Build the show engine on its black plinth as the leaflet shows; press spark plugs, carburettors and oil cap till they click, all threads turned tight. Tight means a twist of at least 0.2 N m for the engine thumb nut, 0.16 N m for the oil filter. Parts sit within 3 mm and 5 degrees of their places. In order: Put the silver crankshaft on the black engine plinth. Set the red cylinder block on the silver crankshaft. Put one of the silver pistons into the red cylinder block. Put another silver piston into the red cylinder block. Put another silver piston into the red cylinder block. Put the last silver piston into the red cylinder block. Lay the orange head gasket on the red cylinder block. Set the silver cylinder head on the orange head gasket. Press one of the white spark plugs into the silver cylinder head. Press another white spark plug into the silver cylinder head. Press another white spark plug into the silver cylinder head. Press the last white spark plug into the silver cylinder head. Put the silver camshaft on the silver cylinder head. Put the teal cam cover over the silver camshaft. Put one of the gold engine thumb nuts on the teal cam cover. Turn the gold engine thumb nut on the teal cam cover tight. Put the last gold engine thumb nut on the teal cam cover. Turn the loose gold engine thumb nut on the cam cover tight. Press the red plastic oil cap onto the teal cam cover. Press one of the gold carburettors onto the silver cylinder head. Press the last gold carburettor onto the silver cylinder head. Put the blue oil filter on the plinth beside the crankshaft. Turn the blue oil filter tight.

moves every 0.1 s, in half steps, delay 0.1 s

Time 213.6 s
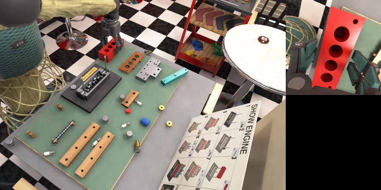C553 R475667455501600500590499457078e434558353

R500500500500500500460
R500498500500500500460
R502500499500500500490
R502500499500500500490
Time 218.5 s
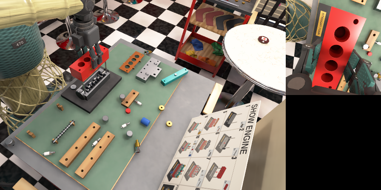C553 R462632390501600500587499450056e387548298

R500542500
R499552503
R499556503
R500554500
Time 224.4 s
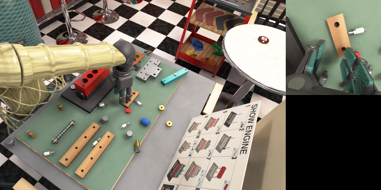C553 R494666375500600500544500410047e407564304

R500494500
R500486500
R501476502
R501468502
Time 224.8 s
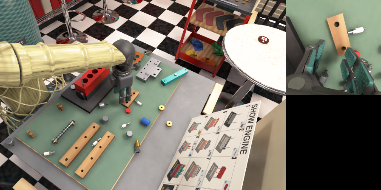C553 R494664375501600500544500410047e406563304

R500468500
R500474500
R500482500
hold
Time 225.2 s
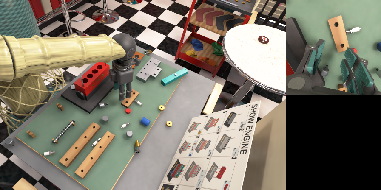C553 R495658375501600500544500410047e405560304

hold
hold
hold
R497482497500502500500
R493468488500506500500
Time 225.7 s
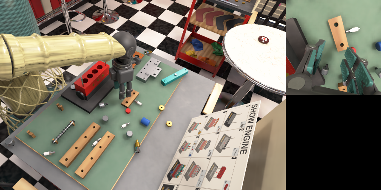C553 R494657375500600500544500410047e404560304

R478466457500522500500
R460478426500538500500
R451488405500548500500
R450498406500550500500
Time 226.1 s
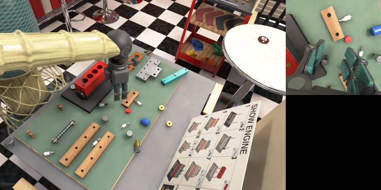C553 R488651364501600500525499403047e392555297

R457512418500544500500
R467524436501534502500
R480528463499520503500
R492526486498508501500
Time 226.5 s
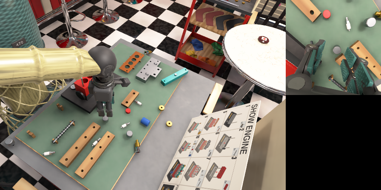C553 R480655347501600500495500400047e382555290

R500514500
R501504502
R500500500
hold
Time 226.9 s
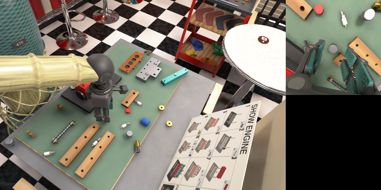C553 R480657347501600499493500400047e382555290

R500502500
R500512500
R500526500
R500534500501500502500
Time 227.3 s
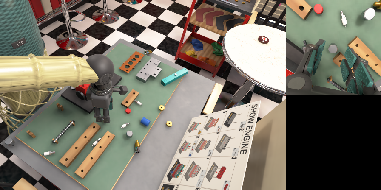C553 R479659347501600499493500400047e383557290

R501536502
R501528502
R501516502
R500506500
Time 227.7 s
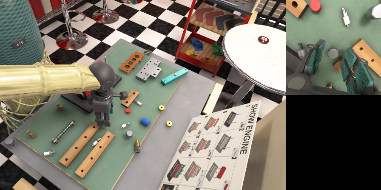C553 R480666347500600500493500400047e385559290

hold
R498500501500500500460
R499500503500500500460
R501500502500500500460
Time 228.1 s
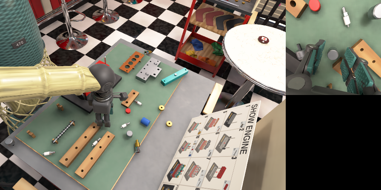C553 R479667347500600500493500400033e385560290

R500500500500500500478
R500500500
hold
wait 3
R500484500
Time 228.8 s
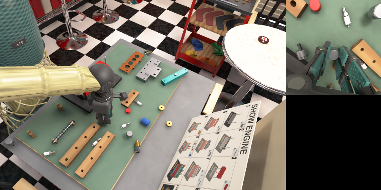C553 R480667347500600500493500400021e385560290

R501462502
R498432505
R494410511
R486402528500502500500
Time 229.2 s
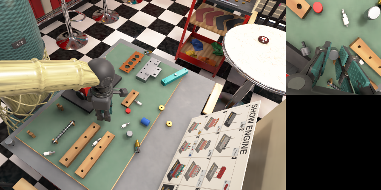C553 R479656347500600500493500400021e381554291

R480406545500504500500
R470424563
R462438579501504502500
R457454588501506502500
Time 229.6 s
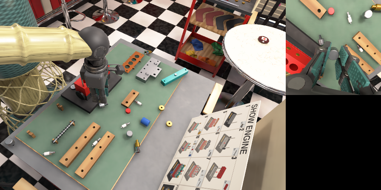C553 R474638358501600500491500400021e377543296

R455464595501506502500
R453474596501506502500e507468532
R456486592503506501500
R465518571503506501500
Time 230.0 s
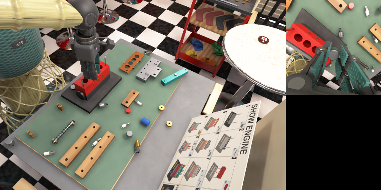C553 R464630378500600500486500401021e378535303

R478544546
R490548524
R497534508
R498516501
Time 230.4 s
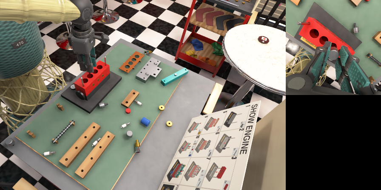C553 R460638387499600500484500401021e383535306

hold
hold
R501510502498500501500
R501520502
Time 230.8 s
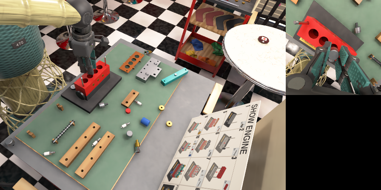C553 R460640387500600501484501401021e383536306

R501524502497502499500
R501524502497502499500
R499522503
R500520500
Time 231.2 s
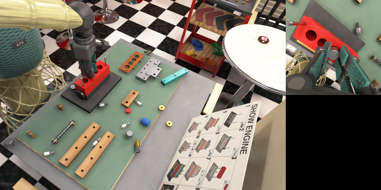C553 R460645387500600499484499401021e386536307

R500518500
R500516500
hold
hold
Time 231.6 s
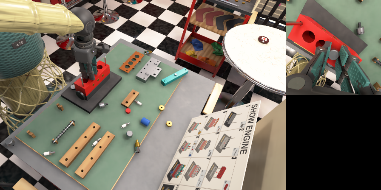C553 R460648387500600499484499401021e387538307

R500502500498500501510
R501502502498500501509
hold
hold
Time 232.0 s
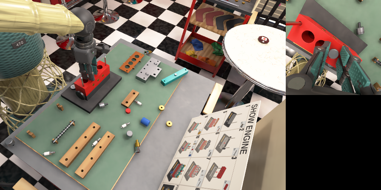C553 R460648387500600498484498401030e387537308

hold
hold
R500482500
R500458500500500500517
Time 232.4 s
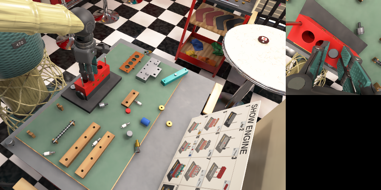C553 R460647387500600498484498401030e387537307

R506424493500502500500
R516406480500504500500
R537424454500510500500
R557462428501516502500
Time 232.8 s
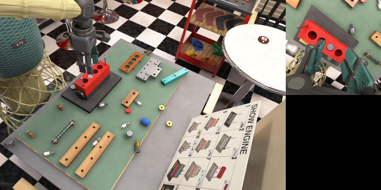C553 R464630382500600498480498402047e380532306

R570502414501518502500
R571530411500520500500
R570544414499520498500
R570546414499520498500
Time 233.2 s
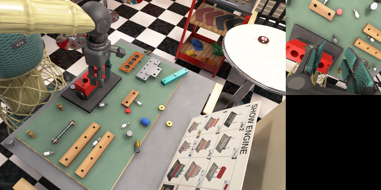C553 R479634364499600500466499406047e382539302

R571548411499520498500
R571546411499518498500
R569546412498518496500
R568548415497520497500
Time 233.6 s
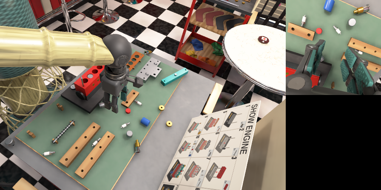C553 R494644344499600500453500412047e389548299

R560552425497518499500
R549554440499514498500
R528548464
R512536486
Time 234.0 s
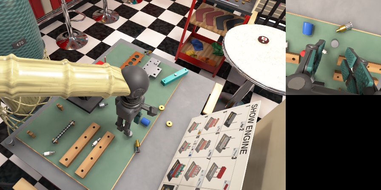C553 R504655332499600500444500417047e395557298

R504518498
R501506502
hold
hold
R498514501500502500500
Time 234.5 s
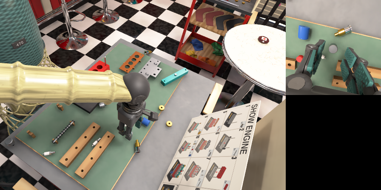C553 R504658331500600499445500417047e396558298

R498526501
R500534500
R500534500
R501526502
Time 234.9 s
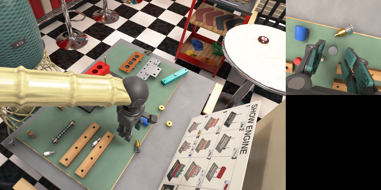C553 R504663331500600499444500417047e397561298

R501516502
R501508502
hold
R500500500
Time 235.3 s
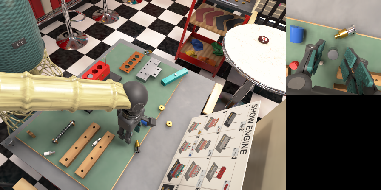C553 R504667331500600499444500417047e398562298

R500500500500500500460
R500500500500500500460
R500500500500500500460
hold
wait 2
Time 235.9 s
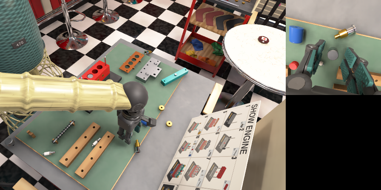C553 R504667331500600499444500417042e398562298

R501498502500500500467
hold
hold
R498500501
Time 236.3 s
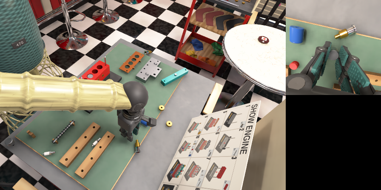C553 R504667331500600499444500417021e398562298

hold
hold
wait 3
R500482500
R496462506
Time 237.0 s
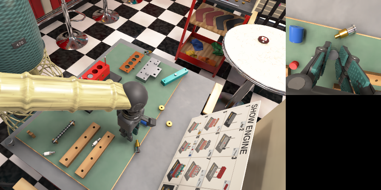C553 R504666331500600500444500417021e398561298

R482444529
R465438556498498501500
R452446577
R443458587501496502500
